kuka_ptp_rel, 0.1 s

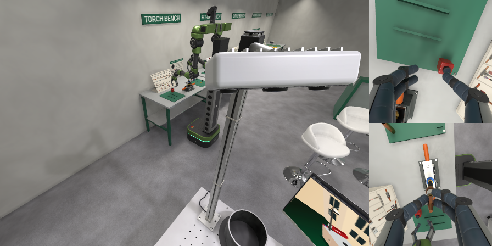R joints -23 -9 127 -17 -82 -157, 427 -109 1093, -1 0 -100, -100 6 1, 6, tips 0 -12 146, 12 10 147, -12 11 147. L joints -11 -2 90 -15 -50 -156, 509 163 913, -1 -1 -100, 99 14 -1, 47, tips 0 32 146, 12 -32 146, -12 -31 146. Torso joints 824. Base. Camera -1060 1830 1866, 51 -63 -59, -77 -64 1

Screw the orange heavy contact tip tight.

R: PTP_REL {A1 -1.51, A2 1.89, A3 -1.92, A4 -5.40, A5 -6.66, A6 9.69}
R: GRIP(0.0)
R: SET_index({index_x 0.0, index_y -1.3, index_z 0.0})
R: SET_middle({middle_x 0.0, middle_y 1.2, middle_z -0.3})
L: GRIP(46.7)
